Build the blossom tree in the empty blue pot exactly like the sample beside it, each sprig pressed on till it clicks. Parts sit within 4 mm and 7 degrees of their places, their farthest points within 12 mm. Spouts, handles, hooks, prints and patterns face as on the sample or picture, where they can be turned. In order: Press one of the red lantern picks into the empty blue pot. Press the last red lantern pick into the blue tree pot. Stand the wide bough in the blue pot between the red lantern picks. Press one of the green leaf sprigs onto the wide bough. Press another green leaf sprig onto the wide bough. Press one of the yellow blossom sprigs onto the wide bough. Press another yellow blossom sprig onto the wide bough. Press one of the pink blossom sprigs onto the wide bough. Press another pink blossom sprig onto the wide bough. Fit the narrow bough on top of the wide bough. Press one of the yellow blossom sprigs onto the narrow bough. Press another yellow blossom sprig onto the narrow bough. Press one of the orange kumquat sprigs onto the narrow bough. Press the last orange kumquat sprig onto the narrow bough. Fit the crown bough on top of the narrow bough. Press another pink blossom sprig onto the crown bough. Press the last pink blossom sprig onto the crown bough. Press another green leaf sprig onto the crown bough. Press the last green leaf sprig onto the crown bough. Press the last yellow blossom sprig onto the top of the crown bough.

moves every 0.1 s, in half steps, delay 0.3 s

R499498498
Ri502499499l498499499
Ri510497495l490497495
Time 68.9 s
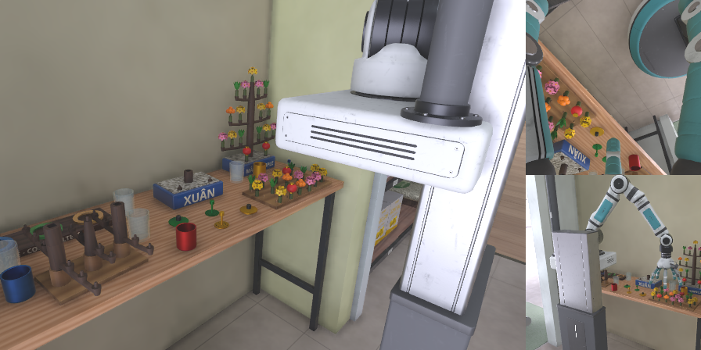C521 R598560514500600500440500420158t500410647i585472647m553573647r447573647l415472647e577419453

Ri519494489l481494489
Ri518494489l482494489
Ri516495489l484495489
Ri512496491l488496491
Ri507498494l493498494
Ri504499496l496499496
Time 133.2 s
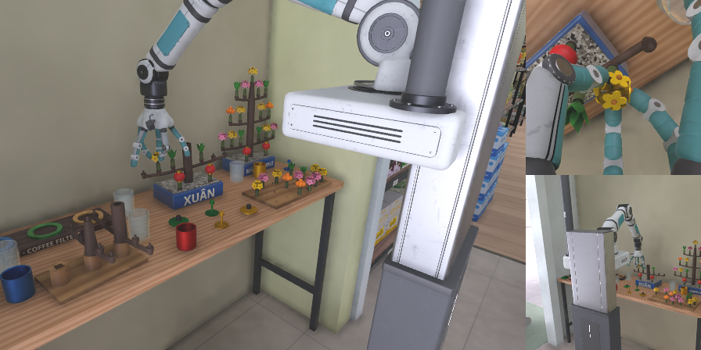C521 R424585504500600500429500571027t500479645i589471645m513518645r487518645l411471645e494458467

R506496501t500500499m500501500r500501500
R506492501
R506492501t500497500m502503500r498503500
R504490502t500497500m502503499
R503478500t500497500
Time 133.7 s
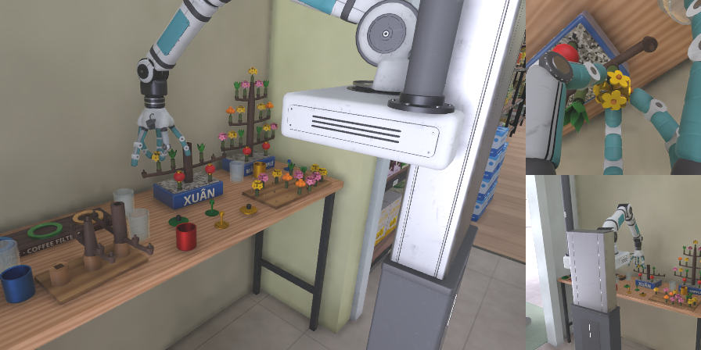C521 R424584504500600500429500571032t500476645i589471645m514519646r486519645l411471645e494457467

R504464502t500497500i511497494m502503500r498502500l489496494
R514446505500496500500t500497501i513496492m502502501r498502501l487496492
R528434514500492500500i513496492m501502501l484495489
R556444531500486500500t500498501i512496492r499502501l487496491
R585466546500480500500t500499501i513496490m500501501r500501501l487496490
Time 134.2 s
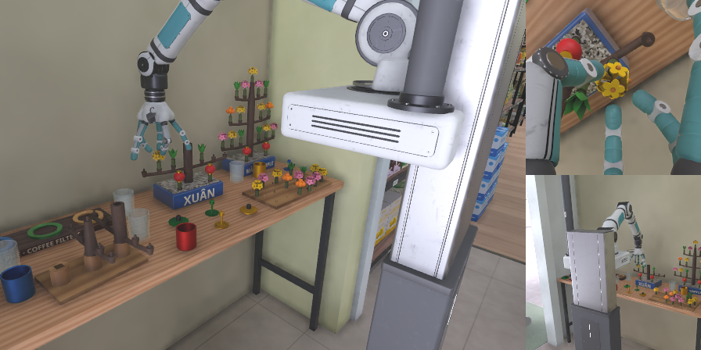C521 R424579504500600500429500570040t500472645i594470643m517523645r484522645l407470643e495454467

R599490555500478500500t500501500i509497493m499499500r501499500l492497494
R603506557500476500500t500500501m500500501r500500501
R605518556500474500500i502499498r499500500
R605522556502474499500r500501500
R604528554502474499500
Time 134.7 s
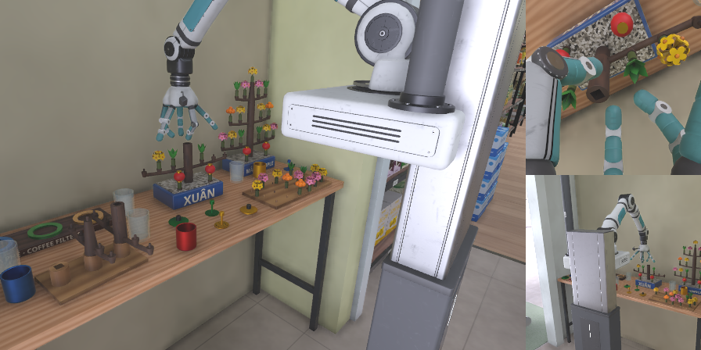C521 R443569515500600500418500558043t500470646i611464630m517524646r483524647l388464630e506441469

R602532556499476498500
R601536554499476498500
R601538554502476499500
R600540552502476499500
R598540554500476500500
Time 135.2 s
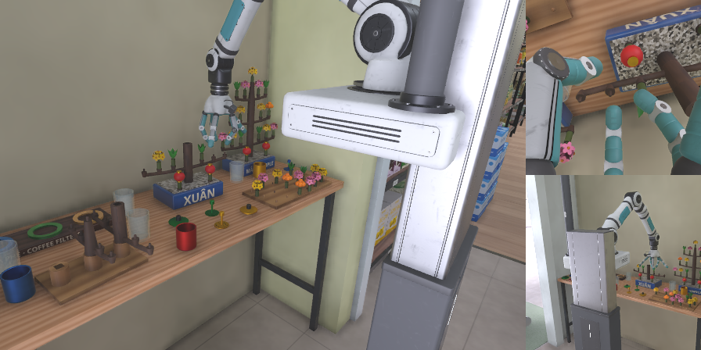C521 R471577531500600500407500537044t500470647i613463629m517524647r483524647l388463630e517439479

R598544554500476500500
R597546552502476499500
R596548550502476499500
R592548548503478500500
R579546541502480499500
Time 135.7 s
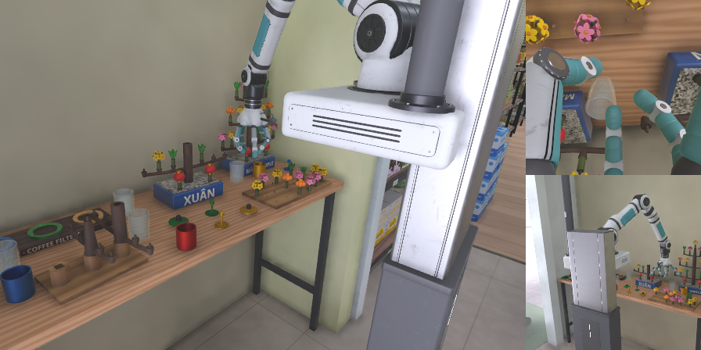C521 R497589545500600499401500514044t500470647i613463629m517524647r483524647l388463630e527444492

R561540531502484499500
R540530520500490500500
R524520512500496500500
R511510504502498499500
hold
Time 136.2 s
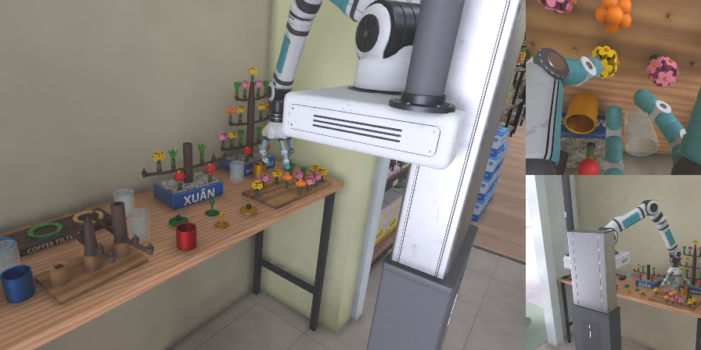C521 R518601557500600500400500496044t500470647i613463629m517524647r483524647l388463630e537453503

hold
hold
hold
hold
R500498497
R499496496
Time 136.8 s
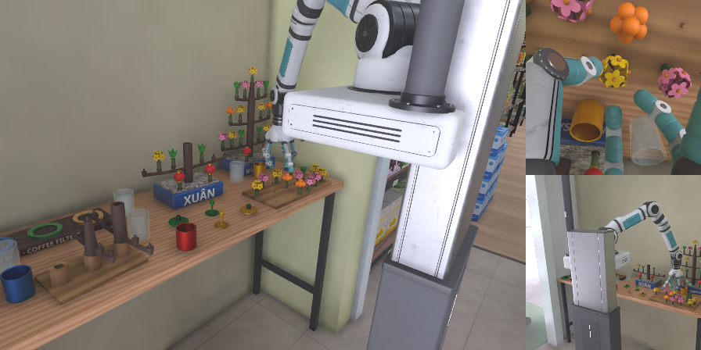C521 R520604558500600500400500495044t500470647i613463629m517524647r483524647l388463630e539456505

hold
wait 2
R502508499
R502516499
R502526499
R501530502t500502500m499499500r501498500
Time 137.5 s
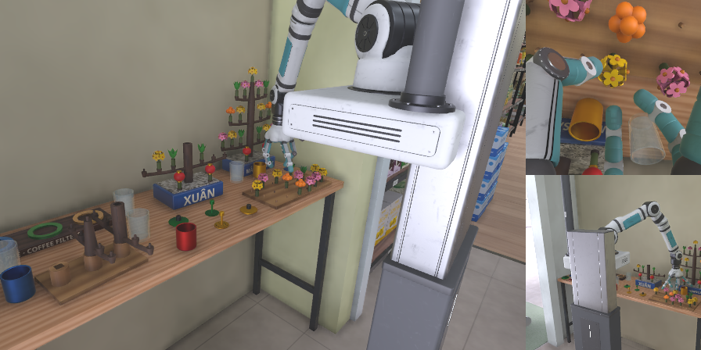C521 R520603558500600500400500495044t500470647i613463629m517524647r483524647l388463630e539455505

R502526499t500504499i499500501m498497499r501497499
R502516499t500502500i501500500m499498500r500499500
R500508497t500504500m497496500r502497500
Rt500505500m497496500r504495500
R502500499t500506500m497496500r503496500
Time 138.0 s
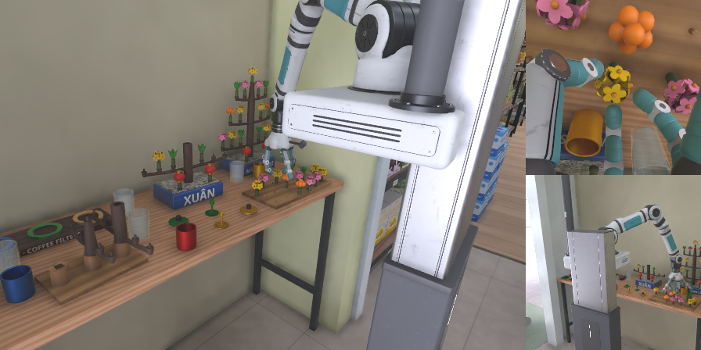C521 R520611558500600500400500495040t500472647i612463629m516523647r484523646l388463630e538461507

R502500499t500506500m497495500r503496500
Rt500503499m498498499r501499499
R500496497t500514492i499500501m492489493r507490494l502501501
R500482497t500524484i496501503m487481486r513482487l505502504
R496466498500502500500t500525484i493502506m486480486r514481487l506502505
